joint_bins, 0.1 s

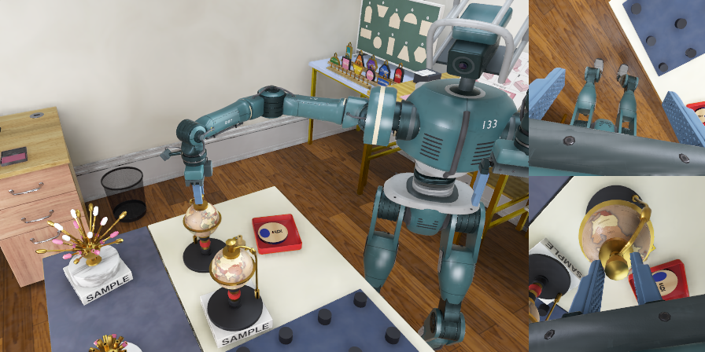R joints 20 93 -21 66 -87 91 47, 325 -683 1021, -1 1 -100, -95 -30 0, 30. L joints 133 10 -111 66 -47 97 -129, 479 44 1256, 0 0 -100, 0 -100 0, 110. Torso joints 431. Base. Camera 1189 -229 1723, -80 -24 -55, -28 96 -1

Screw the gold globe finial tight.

128 129 127 128 129 127 86 70 128 128 128 128 128 128 128 255 128 128 128 128
